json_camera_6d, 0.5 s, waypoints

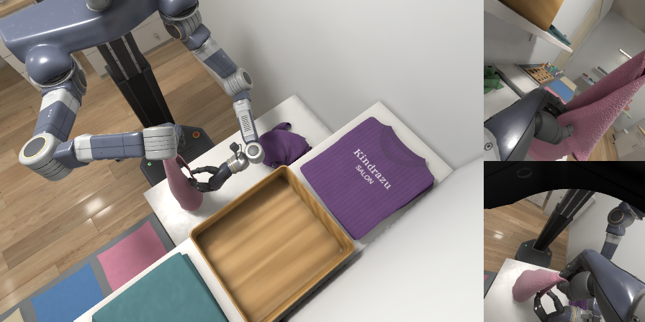R -213 -27 864, 5 49 87, -31 -82 48, 0, tips 16 40 124, 22 50 126, 3 47 125, -12 47 122, -28 49 109. L -174 57 1060, -94 -6 34, 19 -91 36, 13, tips 15 -31 125, 21 -60 126, 4 -58 126, -12 -61 122, -28 -65 109. Base. Camera 1286, 0 -37 -93
{"right": {"position": [-0.213, -0.027, 0.864], "rotation": [-0.951, 0.290, -0.107, -0.305, -0.822, 0.481], "gripper": 0.000, "thumb": [0.016, 0.040, 0.124], "index": [0.022, 0.050, 0.126], "middle": [0.003, 0.047, 0.125], "ring": [-0.012, 0.047, 0.122], "little": [-0.028, 0.049, 0.109]}, "left": {"position": [-0.174, 0.057, 1.060], "rotation": [-0.286, -0.403, -0.869, 0.191, -0.913, 0.361], "gripper": 0.013, "thumb": [0.015, -0.031, 0.125], "index": [0.021, -0.060, 0.126], "middle": [0.004, -0.058, 0.126], "ring": [-0.012, -0.061, 0.122], "little": [-0.028, -0.065, 0.109]}, "base": [0.000, 0.000, 0.000]}

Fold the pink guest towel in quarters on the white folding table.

{"right": {"position": [-0.213, -0.027, 0.865], "rotation": [-0.951, 0.291, -0.108, -0.306, -0.822, 0.481], "gripper": 0.000, "thumb": [0.021, 0.082, 0.098], "index": [0.018, 0.024, 0.112], "middle": [0.006, 0.034, 0.117], "ring": [-0.012, 0.047, 0.122], "little": [-0.028, 0.050, 0.109]}, "left": {"position": [-0.173, 0.057, 1.061], "rotation": [-0.286, -0.404, -0.869, 0.191, -0.913, 0.361], "gripper": 0.000, "thumb": [0.015, -0.041, 0.124], "index": [0.021, -0.049, 0.125], "middle": [0.004, -0.047, 0.125], "ring": [-0.012, -0.050, 0.122], "little": [-0.028, -0.053, 0.110]}, "base": [0.000, 0.000, 0.000]}
